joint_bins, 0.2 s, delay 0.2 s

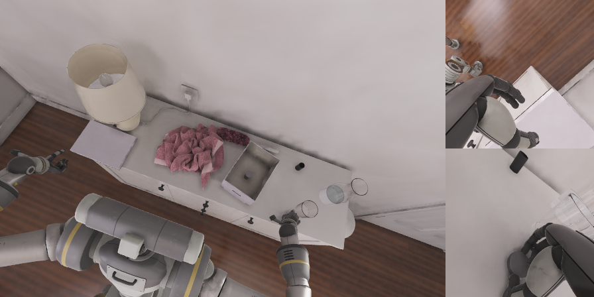R joints 77 103 -68 112 51 -39 67, 559 -539 -3, 0 0 -100, 87 -50 0, 19, tips 13 16 90, 14 60 91, 5 36 60, -8 34 54, -18 33 49. L joints 98 132 -75 131 -80 50 -2, 450 499 118, 86 -3 -50, 50 -2 86, 45, tips 13 -11 105, 19 -68 105, 5 -68 105, -8 -34 56, -18 -32 50. Torso joints 107. Camera 321 -141 1114, 39 1 -92, 32 -94 13

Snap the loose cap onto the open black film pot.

128 128 128 128 128 128 128 13 128 128 128 128 128 128 128 128 127 128 128 127 128 128 127 128 128 128 128 128 128 128 143 128 128 128 128 128 128 128 128 128 128 128 128 128 128 128 128
